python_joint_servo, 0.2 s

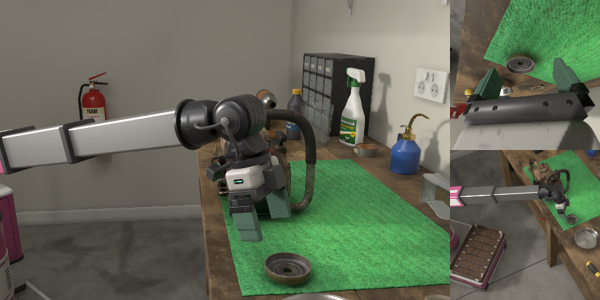R joints -9 103 224 281 -1 -86 3, 1000 159 79, 29 3 -96, -9 100 0, 94. Camera 1349 -370 387, -61 74 -28, 77 64 0
arm.servo_j([-0.151, 1.797, 0.224, 0.281, -0.014, -1.497, 0.057])
arm.gripper.move(0.094)

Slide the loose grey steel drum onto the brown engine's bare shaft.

arm.servo_j([-0.149, 1.790, 0.222, 0.280, -0.013, -1.475, 0.056])
